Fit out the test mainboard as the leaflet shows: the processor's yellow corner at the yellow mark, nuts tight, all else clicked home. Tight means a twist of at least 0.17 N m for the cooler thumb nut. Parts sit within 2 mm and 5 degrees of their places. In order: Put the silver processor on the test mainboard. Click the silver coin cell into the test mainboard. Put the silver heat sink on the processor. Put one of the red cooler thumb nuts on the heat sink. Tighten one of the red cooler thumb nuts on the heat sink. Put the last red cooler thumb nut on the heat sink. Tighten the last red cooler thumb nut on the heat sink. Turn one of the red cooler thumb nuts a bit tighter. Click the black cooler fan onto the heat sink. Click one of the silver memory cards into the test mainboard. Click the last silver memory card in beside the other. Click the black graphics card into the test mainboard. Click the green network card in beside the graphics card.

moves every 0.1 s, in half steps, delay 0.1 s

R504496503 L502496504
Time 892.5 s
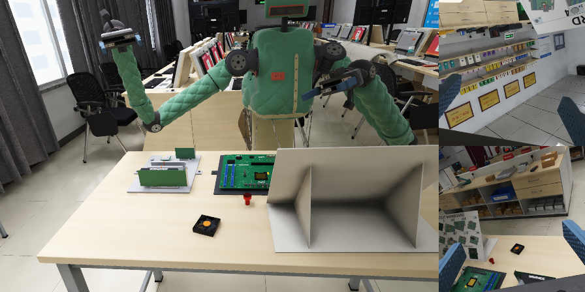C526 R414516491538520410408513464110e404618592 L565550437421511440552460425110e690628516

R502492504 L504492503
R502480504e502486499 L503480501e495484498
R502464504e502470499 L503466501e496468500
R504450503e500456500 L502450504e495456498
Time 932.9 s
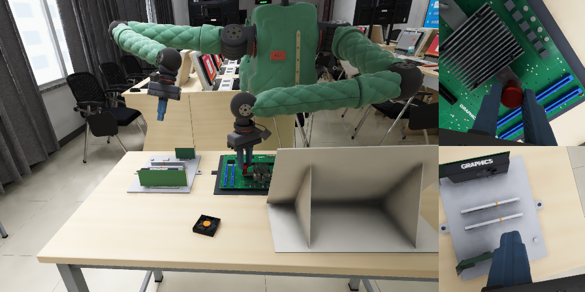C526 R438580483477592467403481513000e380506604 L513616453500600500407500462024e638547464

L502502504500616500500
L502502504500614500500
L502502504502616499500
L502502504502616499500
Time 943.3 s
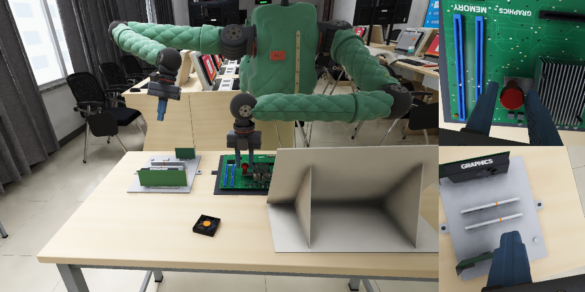C526 R438580483478592467403481513000e381506604 L512616453500600500600500497031e638569469

L504498503500392500500
L503498501500432500500
hold
L501496502
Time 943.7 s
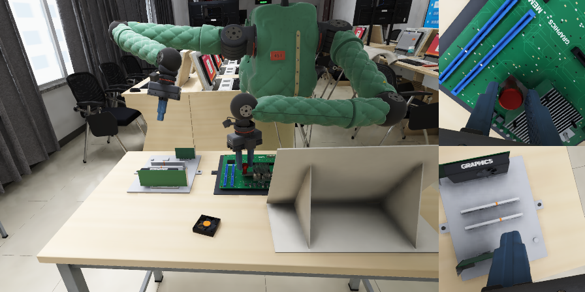C526 R438580483478592467403481513000e381506604 L513617453500600500588500547031e637575471

L501496502500500500469
hold
hold
hold
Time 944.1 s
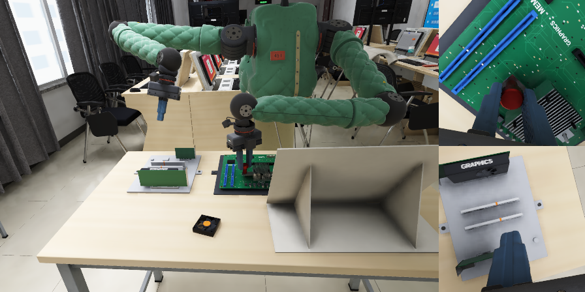C526 R438580483478592467403481513000e380506604 L513617453500600500588500547024e637575471

L502496504500508500500
L502496504500546500500
L502496504500588500500
L501496502500608500500
L501496502500614500500e492468488
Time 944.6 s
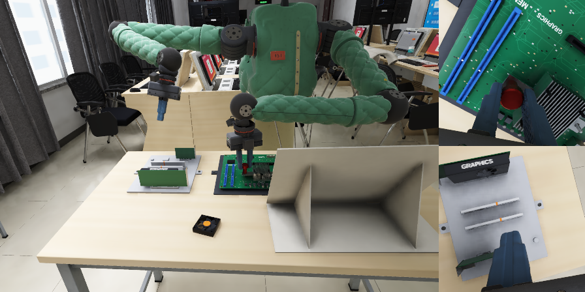C526 R438580483477592467403481513000e381506604 L513617453500600500600500508024e638569469

L501496502500614500500
L501496502500614500500
L501496502500614500500
L501496502500612500500
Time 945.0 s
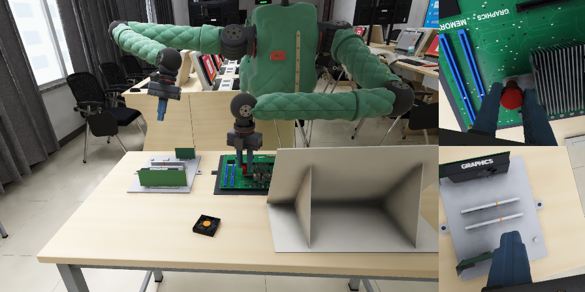C526 R438580483478592467403481513000e381506604 L513617453500600500574500433024e638562467

L501496502500614500500
L501496502500614500500
L502496504500614500500
L502496504499612498500
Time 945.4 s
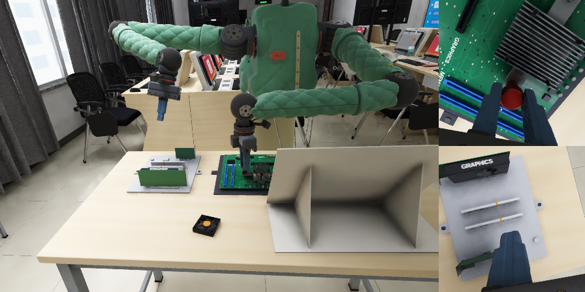C526 R438580483478592467403481513000e381506604 L513617453500600500502500400024e639555465

L502496504501612497500
L500496504502612499500
L500496504502614499500
L502496504502612499500
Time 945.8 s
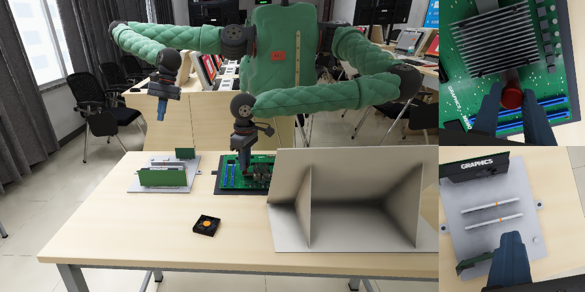C526 R438580483478592467403481513000e381506604 L513617453501600499429500430024e638549464

L502496504502614499500
L502496504502614499500
L502496504502614499500
L502496504502612499500
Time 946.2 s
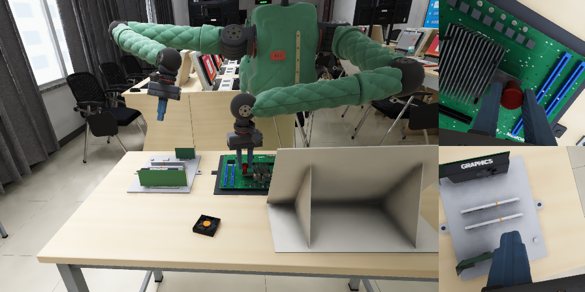C526 R438580483478592467403481513000e381506604 L513617453500600499400500503024e638544463

L502496504501614497500
L502496504501616497500
L502496504501616497500
L502496504500604500500
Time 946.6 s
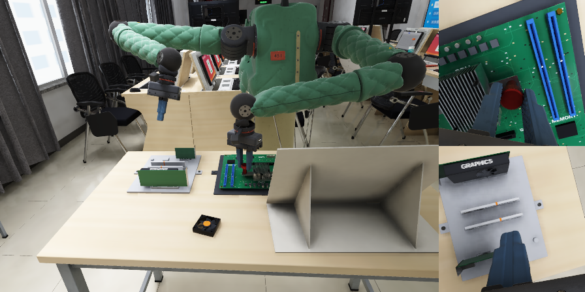C526 R438580483478592467403481513000e381506604 L513617453500600500435500576024e637540463

L502496504500566500500
L502496504500528500500
hold
hold
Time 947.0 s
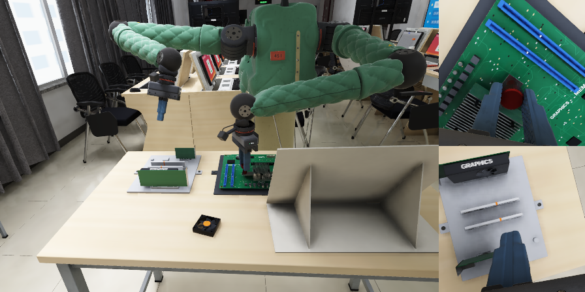C526 R438580483478592467403481513000e381506604 L513617453500600500469500595024e637539462

L502496504500498500510
L502496504500498500508
hold
hold
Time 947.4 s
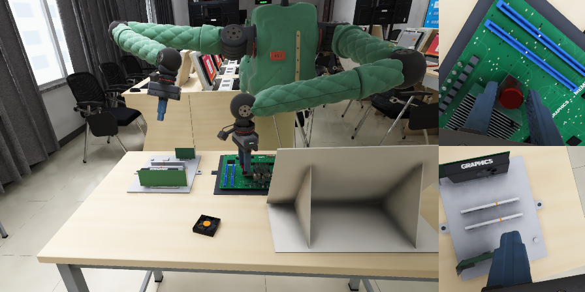C526 R438580483478592467403481513000e381506604 L512617453500600500469500595032e637539462

L503496501500492500500
L503496501500454500500e487518502
L503496501500414500500
L502498504500392500500
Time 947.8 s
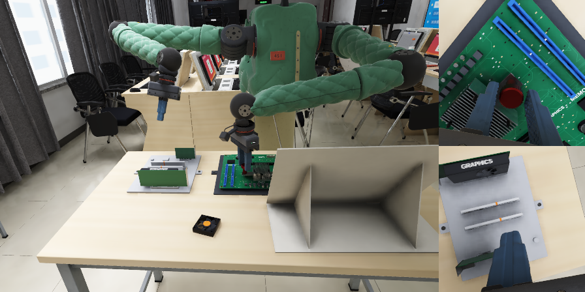C526 R438580483478592467403481513000e381507604 L513617453500600500442500581032e637541463

L501496502498386501500
L501498502498388501500
L503498501500386500500
L504498503500388500500
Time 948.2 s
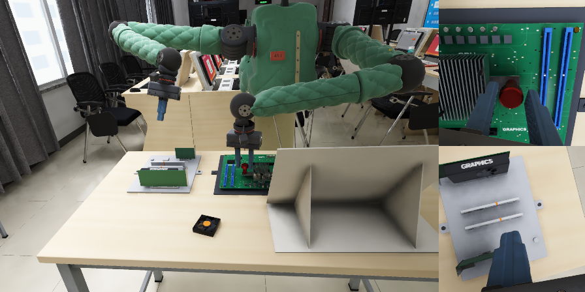C526 R438580483478592467403481513000e381506604 L513617453500600500401500514032e638544463

L501496502500384500500
L501496502498386501500e492534506
L503498501498388501500
L504498503500386500500
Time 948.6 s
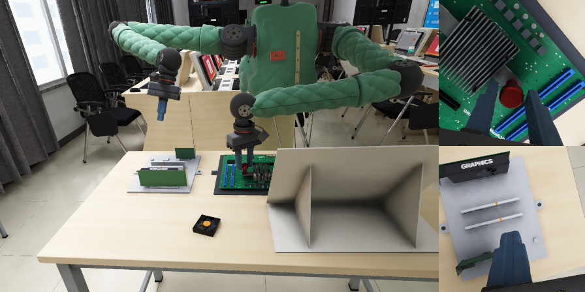C526 R438580483478592467403481513000e381506604 L513616453500600500422500438032e638550464

L504498503500386500500
L501496502498388501500
L501496502498386501500
L502498504500386500500
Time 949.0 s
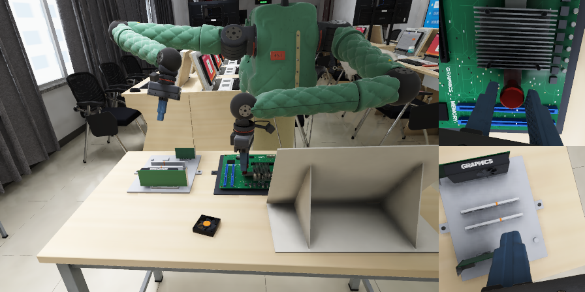C526 R438580483478592467403481513000e381506604 L513616453500600500491500400032e638555465

L503498501500386500500
L501496502498388501500
L502498504497388499500
L501496502500386500500
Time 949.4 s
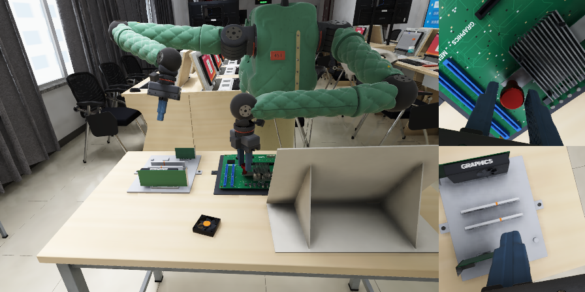C526 R438580483478592467403481513000e380506604 L513616453500600500567499426032e638561467

L501498502500386500500e487544513
L503498501498386501500
L502498504498386501500
L503496501500386500500
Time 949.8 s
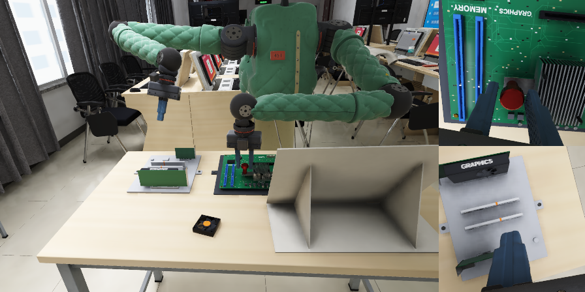C526 R438580483478592467403481513000e381506604 L513616453500600500600500498032e638569469

L502498504500396500500
L501496502500432500500
L502496504500472500500
hold
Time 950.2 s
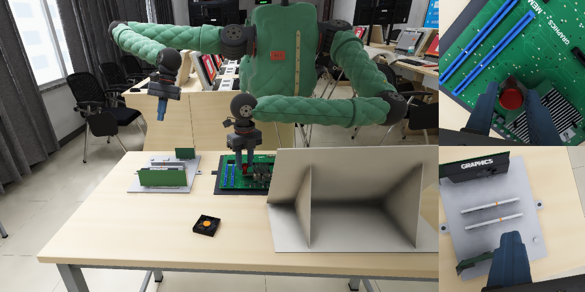C526 R438580483478592467403481513000e381506604 L513616453500600500588500547032e637574471

L501498502499500498469
hold
hold
hold
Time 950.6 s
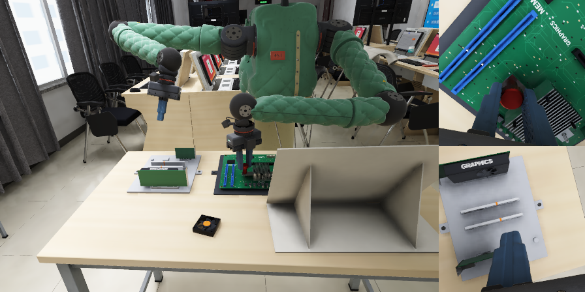C526 R438580483478592467403481513000e381506604 L513617453501600500588499547024e637574471

L503496501498508501500
L501496502500546500500
L501496502500588500500
L501496502500610500500
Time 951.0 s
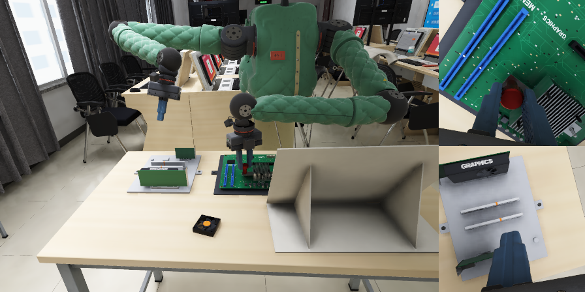C526 R438580483477592467403481513000e381506604 L513617453501600500598499517023e637570470

L501496502500612500500
L501496502500612500500
L501496502502614499500e491472491
L501496502502612499500
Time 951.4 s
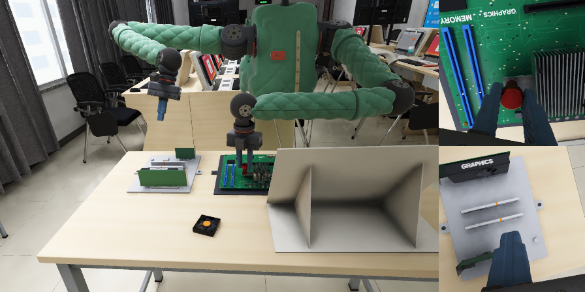C526 R438580483478592467403481513000e381506604 L513617453501600500580499440023e638562467

L501496502500612500500
L501496502500614500500
L501496502500612500500
L501496502502614499500
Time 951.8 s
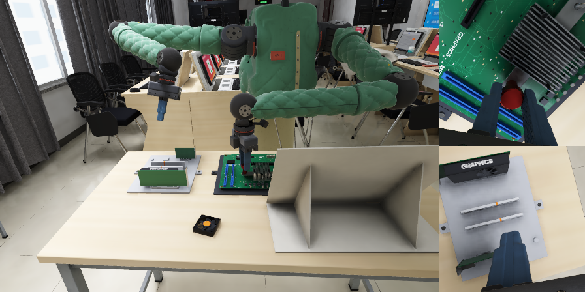C526 R438580483477592467403481513000e381506604 L513617453501600499512499401023e638556465

L500496504502612499500
L500496504502614499500
L500496504503614501500
L500496504502612499500
